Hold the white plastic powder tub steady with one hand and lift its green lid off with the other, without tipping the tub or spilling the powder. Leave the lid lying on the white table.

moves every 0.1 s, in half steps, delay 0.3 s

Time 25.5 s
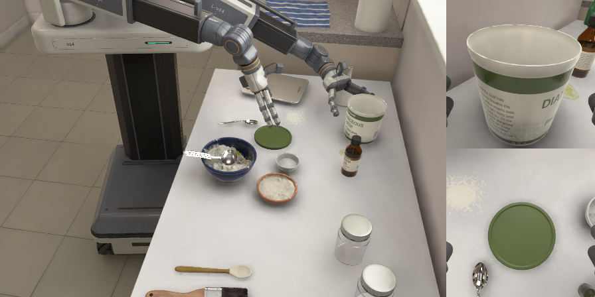C540 R537692526543590500501500400126t500425645i512574646m488574647e489634538 L606702541539526412409500460126t500575645i512426647m488426647e559675597

R496494499 L490474524
L496488507
L498494501
hold
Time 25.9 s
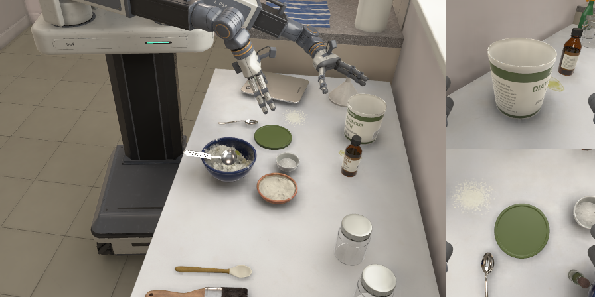C540 R534682526545589500501500400126t500425645i512574646m488574647e484627538 L599692555539526412409500460126t500575645i512426647m488426647e552666608

hold
hold
hold
L496498499
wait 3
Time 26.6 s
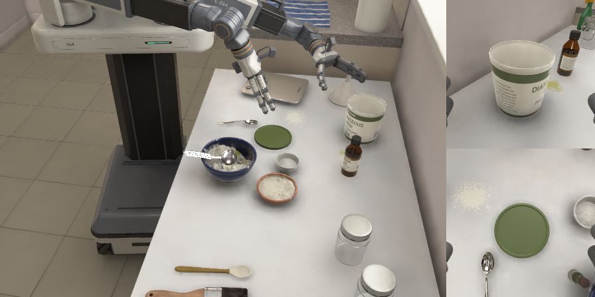C540 R533682526545589500501500400126t500425645i512574646m488574647e484627538 L599691557539526412408500460126t500575645i512426647m488426647e552665609

hold
hold
hold
hold
